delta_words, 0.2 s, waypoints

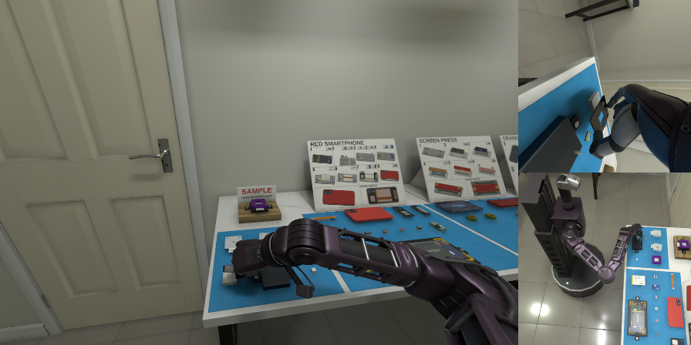R -34 371 341, -13 78 61, -98 0 -20, 29, tips 13 12 92, 13 68 92, 6 38 53, -9 35 47, -18 35 43. Base. Camera 407, 0 35 94, 100 0 0

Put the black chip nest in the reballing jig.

R right 14 away 1 cw 1 close 15t501511497i502487497m500500500r500500500l500500500 B500500500
